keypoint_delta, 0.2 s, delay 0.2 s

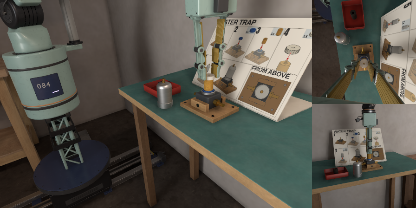R 152 194 619, 0 100 0, 95 0 31, 34. Camera 330, -4 43 90, 100 9 0

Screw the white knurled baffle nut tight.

R500500500532500523468500477
